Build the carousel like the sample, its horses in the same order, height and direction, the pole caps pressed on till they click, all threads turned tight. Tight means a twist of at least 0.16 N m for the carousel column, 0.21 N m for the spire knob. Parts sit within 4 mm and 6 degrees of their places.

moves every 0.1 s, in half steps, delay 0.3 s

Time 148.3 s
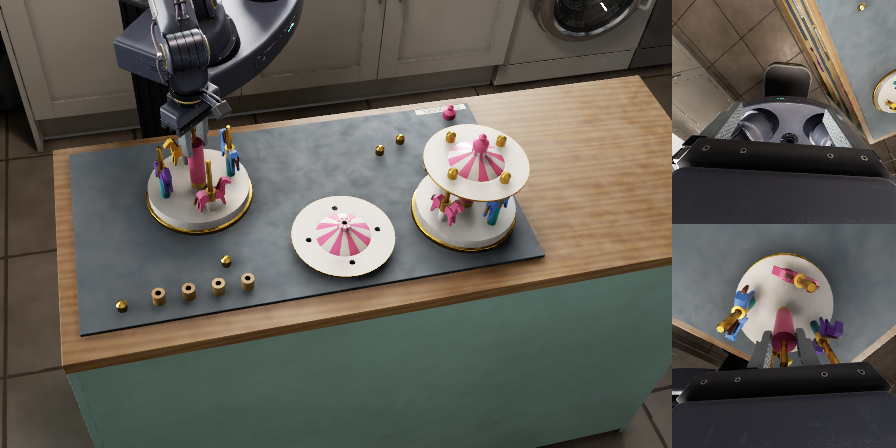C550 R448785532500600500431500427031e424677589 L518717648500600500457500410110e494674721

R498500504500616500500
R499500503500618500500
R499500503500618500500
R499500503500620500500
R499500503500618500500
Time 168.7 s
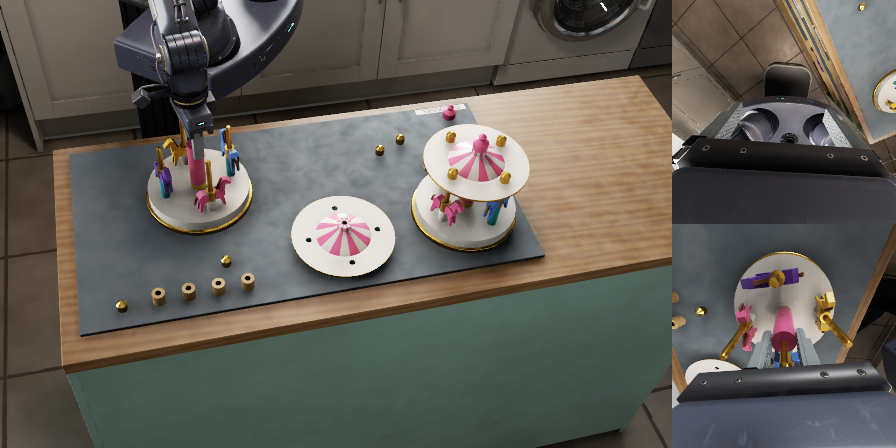C550 R448786533501600500460501592031e425677589 L519717648500600500457500410110e494674721

hold
hold
R498498501500514500500
R498498501500526500500
R498498501500530500500
R498498501500528500500
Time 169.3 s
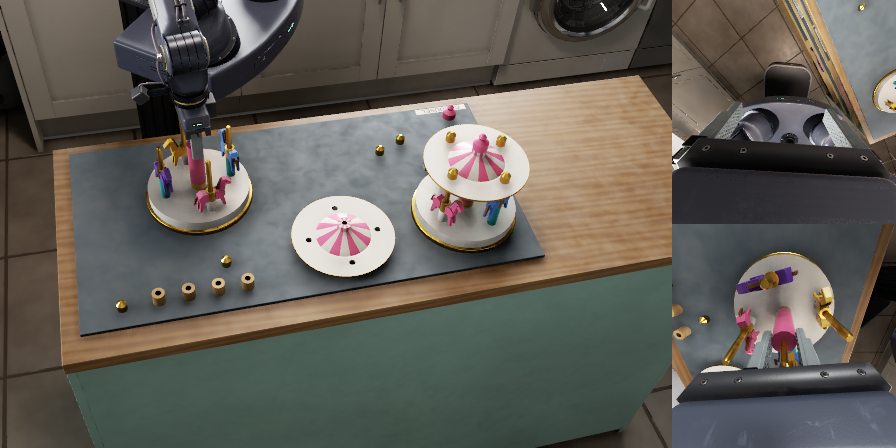C550 R448786533500600500468500595031e425677589 L519717648500600500457500410110e494674721

R499498503500518500500
hold
hold
R499498503500502500513
hold
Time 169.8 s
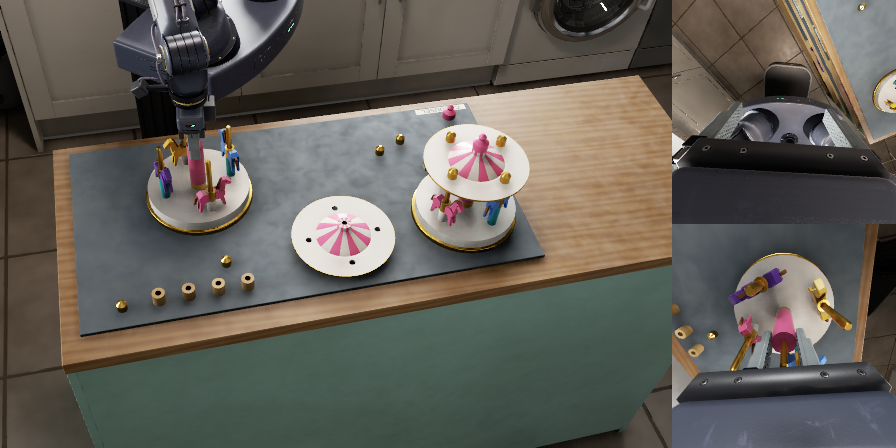C550 R448786533500600500487500599031e425677588 L518717648500600500457500410110e494674721

hold
hold
hold
hold
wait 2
R499484503
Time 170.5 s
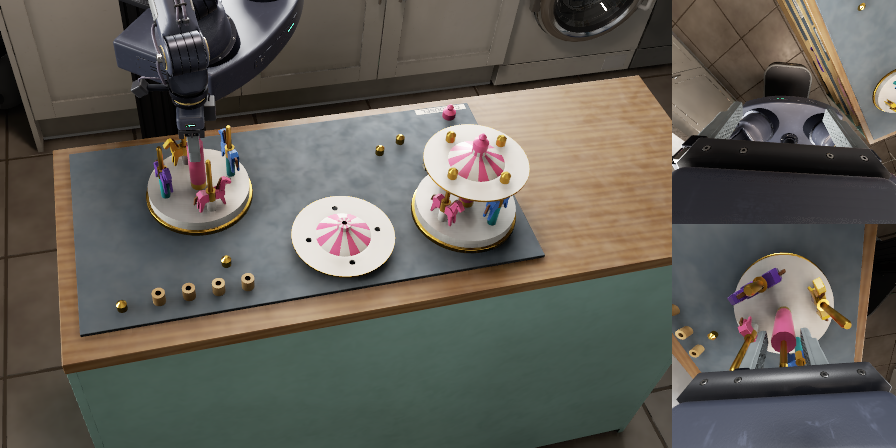C550 R448786533500600500488500599044e425677588 L518717648500600500457500410110e494674721

R499468503
R504452502
R511444503499498498503
R531456505500494500500
R557476505500490500500
R589490504500484500500
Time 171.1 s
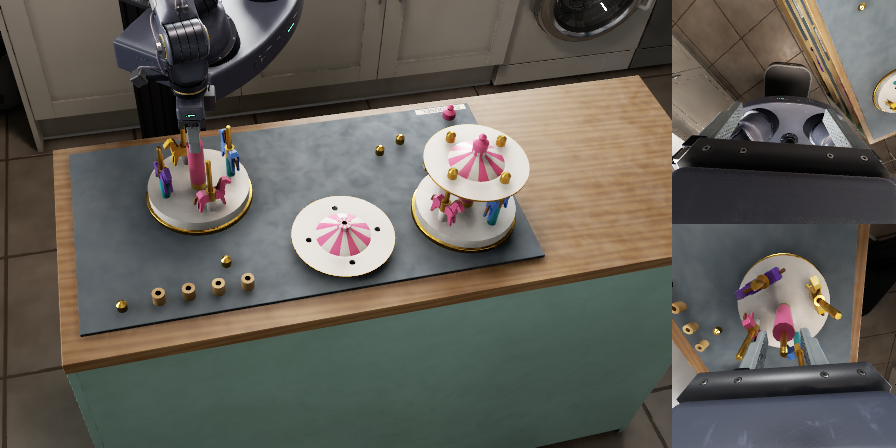C550 R449778533500600500488500599044e422677592 L518717648500600500457500410110e494674721

R608498500500480500500
R612506492500478500500
R613510485500478500500
R614524475500478500500
R607538465500478500500e578538431
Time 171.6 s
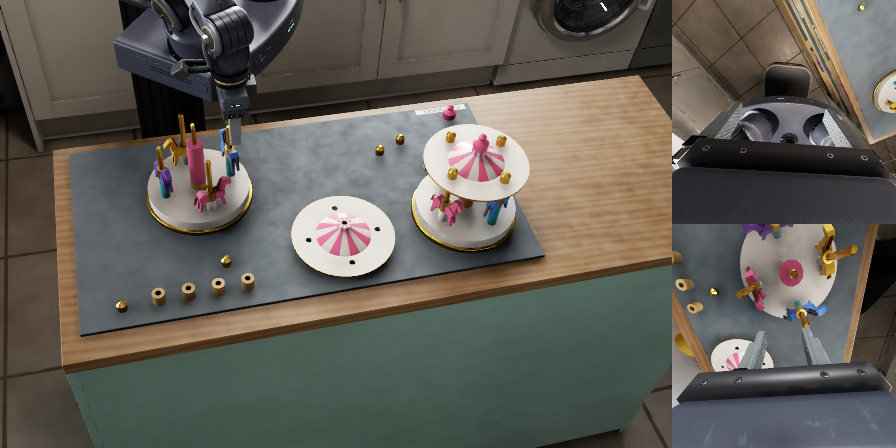C550 R470774533500600500475500597047e426678588 L518717648500600500457500410110e494674721

R602550456499478498500
R597558448499478498500
R596564439499478498500
R590564433499480498500
R572558437499482498500
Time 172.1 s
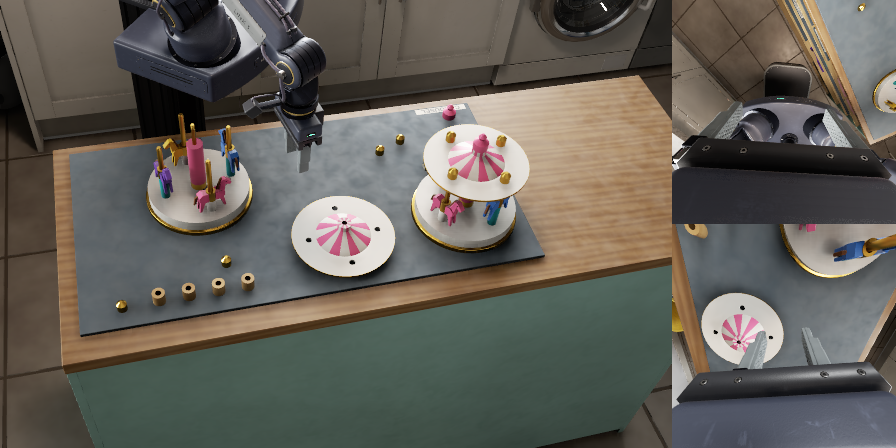C550 R500784523499600500455499589047e446686570 L519717648500600500457500410110e494674721

R553548449499486498500
R530534468499492498500
R511520484
hold
hold
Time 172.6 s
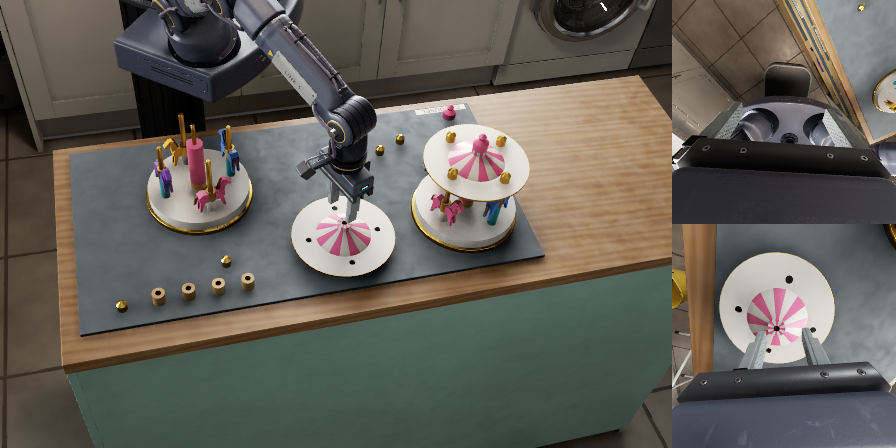C550 R521800508500600501441499581047e467707556 L519717648500600500457500410110e494674721

R498498501
hold
R498500501
R498510501
R498524504499498498500
R498528504
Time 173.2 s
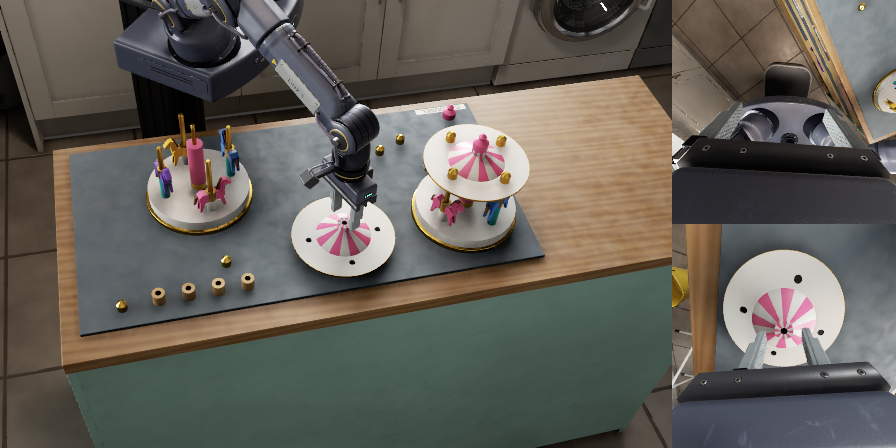C550 R522802506500600501441500581047e469710554 L518717648500600500457500410110e494674721

R498522501
R498512501
hold
hold
R499496503498500501460
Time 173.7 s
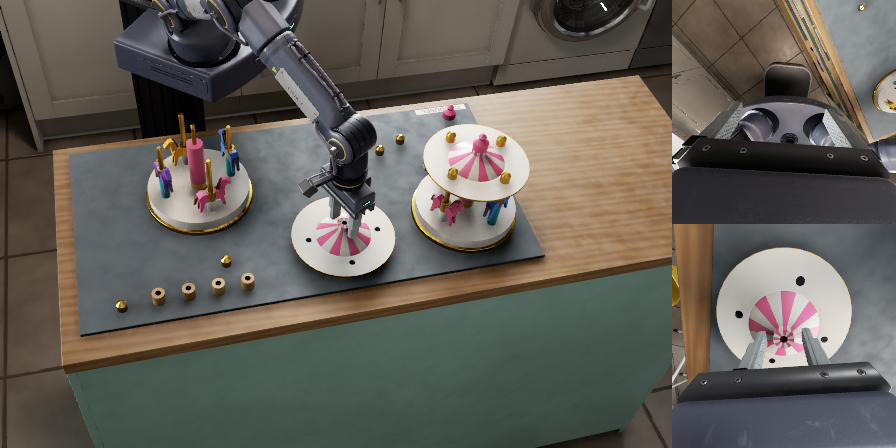C550 R521808506501600500440500580047e470712553 L518717648500600500457500410110e494674721

R499496503498500501460
R499498503500500500460
R499498503
R499498503500500500466
hold
hold
